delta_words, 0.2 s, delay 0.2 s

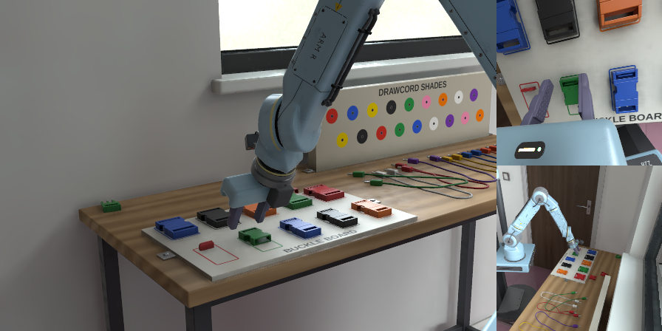R 4 318 944, -27 87 41, 83 0 55, 41. Base. Camera 1160, -1 24 97, 100 3 0

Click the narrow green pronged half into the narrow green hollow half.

R left 69 up 19 away 48 tipaway 2 cw 2 tipleft 1 B500500500
